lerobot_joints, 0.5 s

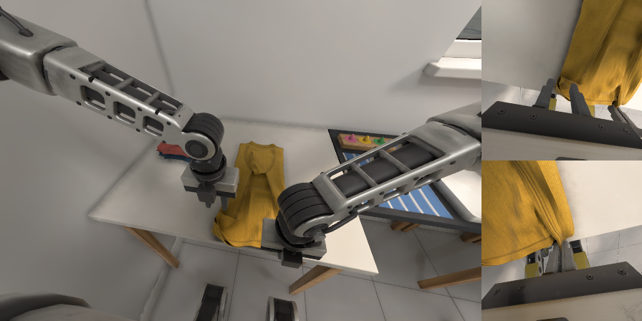R joints 100 18 -120 132 -100 66 -66, 251 -67 14, 0 -5 -100, -1 -100 5, 3. L joints 115 32 -124 127 96 -61 87, 321 110 71, 0 -1 -100, -1 -100 1, 32. Torso joints 301. Base. Camera 120 14 437, 70 12 -70, 17 -99 0
{"right_j1.pos": 99.8, "right_j2.pos": 18.4, "right_j3.pos": -120.1, "right_j4.pos": 131.8, "right_j5.pos": -100.1, "right_j6.pos": 66.5, "right_j7.pos": -66.3, "right_grip.pos": 3, "left_j1.pos": 115.2, "left_j2.pos": 31.6, "left_j3.pos": -124.2, "left_j4.pos": 127.4, "left_j5.pos": 96.0, "left_j6.pos": -61.1, "left_j7.pos": 87.4, "left_grip.pos": 29, "t1.pos": 300.6, "forward.pos": 0.0, "left.pos": 0.0, "turn_left.pos": 0.0}

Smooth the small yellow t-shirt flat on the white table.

{"right_j1.pos": 99.8, "right_j2.pos": 18.4, "right_j3.pos": -120.1, "right_j4.pos": 131.8, "right_j5.pos": -100.1, "right_j6.pos": 66.5, "right_j7.pos": -66.3, "right_grip.pos": 2, "left_j1.pos": 112.7, "left_j2.pos": 29.9, "left_j3.pos": -125.4, "left_j4.pos": 126.7, "left_j5.pos": 93.0, "left_j6.pos": -59.9, "left_j7.pos": 89.4, "left_grip.pos": 29, "t1.pos": 300.6, "forward.pos": 0.0, "left.pos": 0.0, "turn_left.pos": 0.0}
